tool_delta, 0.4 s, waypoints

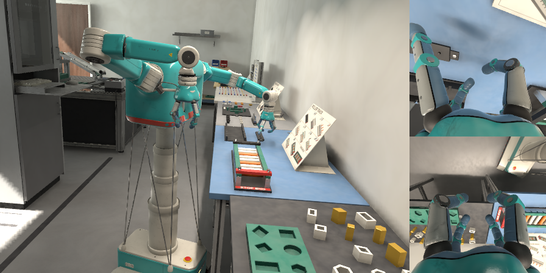R -49 258 1057, 0 100 0, 72 0 69, 49, tips 0 -31 123, 31 0 123, 0 31 123, -31 0 123. L 392 484 1880, 0 100 0, 83 1 -55, 23, tips 0 19 112, 95 0 110, 0 -18 111, -97 0 108. Base. Camera 559, 2 27 96, 100 -6 0

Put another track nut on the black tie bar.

Rt500500500i500500500m500499500r501500500 L628428522500500541500t500500500i502500498m500500500r500500500 B500500500
